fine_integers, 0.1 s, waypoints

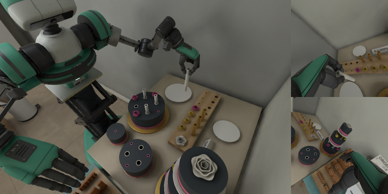R 519 -294 314, 1 0 -100, 91 41 1, 96, tips 15 -12 123, 21 106 124, 4 106 125, -13 107 122, -28 104 102. L 575 288 262, 0 1 -100, -90 -43 -1, 7, tips 15 -33 124, 24 -55 126, 6 -56 125, -10 -41 57, -22 -41 52. Base. Camera 796 -237 678, -49 50 -71, 78 62 -11
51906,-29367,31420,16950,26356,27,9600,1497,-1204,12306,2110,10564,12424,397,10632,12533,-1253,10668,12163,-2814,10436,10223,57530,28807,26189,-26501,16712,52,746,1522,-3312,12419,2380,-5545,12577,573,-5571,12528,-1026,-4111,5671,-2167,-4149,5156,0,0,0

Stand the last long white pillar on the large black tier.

51900,-29408,31434,16952,26321,-20,9600,1492,-1200,12307,2113,10562,12425,393,10631,12533,-1256,10666,12164,-2815,10434,10224,52358,22589,28492,-26176,17384,69,0,1617,-4446,12080,2268,-4959,12347,613,-5095,12307,-1030,-4213,5620,-2095,-4065,5219,15,16,-7
